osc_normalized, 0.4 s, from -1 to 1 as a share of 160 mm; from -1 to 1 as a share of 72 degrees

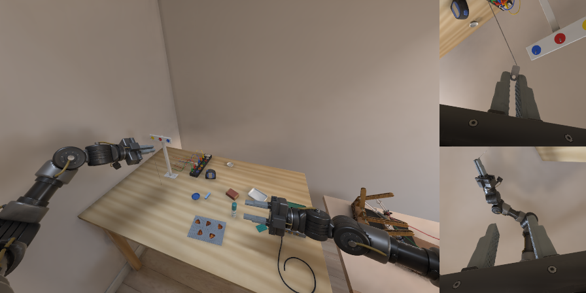R 465 -21 275, 7 100 -3, -42 0 -91, 40. L 668 456 339, 85 -39 -36, 53 61 59, 9. Base. Camera 138 17 726, 84 16 -53, 18 -98 0

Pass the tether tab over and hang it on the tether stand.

[0.000, 0.000, 0.000, 0.000, 0.000, 0.000, 0.27, 0.314, 0.383, 0.015, -0.241, 0.069, 0.216, 0.88, 0.000, 0.000, 0.000]
